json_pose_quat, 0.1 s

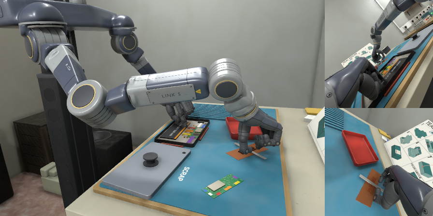R 676 -150 857, 2 2 -100, 63 77 3, 7, tips 17 31 107, 18 63 108, 7 43 74, -10 40 65, -21 39 59. L 448 -26 864, 55 -32 -77, -63 45 -64, 0, tips 20 -44 80, 17 -48 124, 6 -44 75, -10 -40 66, -22 -39 60. Base. Camera 683 -716 1140, -40 87 -28, 91 40 -5
{"right": {"position": [0.676, -0.150, 0.857], "rotation": [0.005, 0.336, 0.942, 0.012], "gripper": 0.007, "thumb": [0.017, 0.031, 0.107], "index": [0.018, 0.063, 0.108], "middle": [0.007, 0.043, 0.074], "ring": [-0.010, 0.040, 0.065], "little": [-0.021, 0.039, 0.059]}, "left": {"position": [0.448, -0.026, 0.864], "rotation": [0.179, -0.440, 0.831, -0.288], "gripper": 0.000, "thumb": [0.020, -0.044, 0.080], "index": [0.017, -0.048, 0.124], "middle": [0.006, -0.044, 0.075], "ring": [-0.010, -0.040, 0.066], "little": [-0.022, -0.039, 0.060]}, "base": [0.000, 0.000, 0.000]}

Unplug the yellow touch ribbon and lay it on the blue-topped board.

{"right": {"position": [0.677, -0.150, 0.870], "rotation": [0.004, 0.336, 0.942, 0.012]}, "left": {"position": [0.450, -0.025, 0.848], "rotation": [0.176, -0.444, 0.834, -0.277], "index": [0.022, -0.027, 0.114], "ring": [-0.010, -0.041, 0.067]}}
